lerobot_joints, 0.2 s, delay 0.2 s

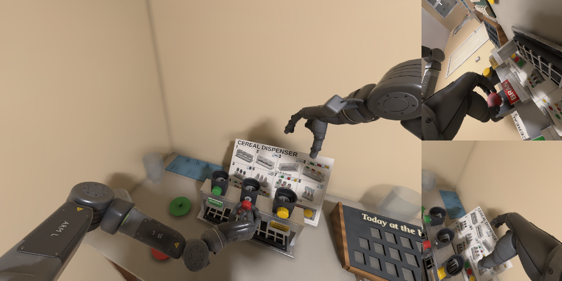R joints 92 53 -59 110 -106 82 -146, 491 -195 439, 17 5 -98, 92 36 17, 89, tips 15 -6 125, 24 98 126, 6 99 126, -10 40 66, -22 39 59. L joints 68 27 -116 113 -55 -51 30, 432 -67 185, 97 -24 1, 24 97 0, 26, tips 15 -25 124, 24 -66 125, 6 -67 125, -10 -43 56, -22 -42 51. Torso joints 345. Base. Head 8 32. Camera 86 10 678, 84 11 -54, 13 -99 0
{"right_j1.pos": 91.8, "right_j2.pos": 52.7, "right_j3.pos": -58.7, "right_j4.pos": 110.4, "right_j5.pos": -105.8, "right_j6.pos": 81.9, "right_j7.pos": -146.2, "right_grip.pos": 93, "right_thumb_x.pos": 15.1, "right_thumb_y.pos": -5.7, "right_thumb_z.pos": 124.6, "right_index_x.pos": 23.9, "right_index_y.pos": 98.2, "right_index_z.pos": 126.0, "right_middle_x.pos": 5.9, "right_middle_y.pos": 99.0, "right_middle_z.pos": 125.6, "right_ring_x.pos": -9.8, "right_ring_y.pos": 40.3, "right_ring_z.pos": 66.1, "right_little_x.pos": -21.6, "right_little_y.pos": 38.8, "right_little_z.pos": 59.1, "left_j1.pos": 68.4, "left_j2.pos": 27.2, "left_j3.pos": -115.8, "left_j4.pos": 113.2, "left_j5.pos": -55.4, "left_j6.pos": -51.1, "left_j7.pos": 29.5, "left_grip.pos": 27, "left_thumb_x.pos": 14.9, "left_thumb_y.pos": -25.1, "left_thumb_z.pos": 123.9, "left_index_x.pos": 23.8, "left_index_y.pos": -66.0, "left_index_z.pos": 124.8, "left_middle_x.pos": 6.0, "left_middle_y.pos": -66.6, "left_middle_z.pos": 125.4, "left_ring_x.pos": -10.0, "left_ring_y.pos": -42.7, "left_ring_z.pos": 55.8, "left_little_x.pos": -22.0, "left_little_y.pos": -42.1, "left_little_z.pos": 51.0, "t1.pos": 344.7, "forward.pos": 0.0, "left.pos": 0.0, "turn_left.pos": 0.0, "pan.pos": 7.6, "tilt.pos": 31.8}

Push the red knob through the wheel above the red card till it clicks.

{"right_j1.pos": 91.8, "right_j2.pos": 52.7, "right_j3.pos": -58.7, "right_j4.pos": 110.3, "right_j5.pos": -105.8, "right_j6.pos": 81.9, "right_j7.pos": -146.2, "right_grip.pos": 93, "right_thumb_x.pos": 15.2, "right_thumb_y.pos": -5.6, "right_thumb_z.pos": 124.6, "right_index_x.pos": 23.9, "right_index_y.pos": 99.1, "right_index_z.pos": 125.9, "right_middle_x.pos": 5.8, "right_middle_y.pos": 99.6, "right_middle_z.pos": 125.6, "right_ring_x.pos": -9.9, "right_ring_y.pos": 40.5, "right_ring_z.pos": 66.0, "right_little_x.pos": -21.4, "right_little_y.pos": 38.8, "right_little_z.pos": 59.1, "left_j1.pos": 66.6, "left_j2.pos": 28.7, "left_j3.pos": -116.6, "left_j4.pos": 117.4, "left_j5.pos": -55.8, "left_j6.pos": -53.6, "left_j7.pos": 26.1, "left_grip.pos": 11, "left_thumb_x.pos": 17.7, "left_thumb_y.pos": -54.7, "left_thumb_z.pos": 113.8, "left_index_x.pos": 21.7, "left_index_y.pos": -52.9, "left_index_z.pos": 120.7, "left_middle_x.pos": 5.6, "left_middle_y.pos": -51.4, "left_middle_z.pos": 119.2, "left_ring_x.pos": -10.2, "left_ring_y.pos": -42.5, "left_ring_z.pos": 55.8, "left_little_x.pos": -21.5, "left_little_y.pos": -41.8, "left_little_z.pos": 51.4, "t1.pos": 344.6, "forward.pos": 0.1, "left.pos": -0.1, "turn_left.pos": 0.0, "pan.pos": 7.5, "tilt.pos": 31.8}
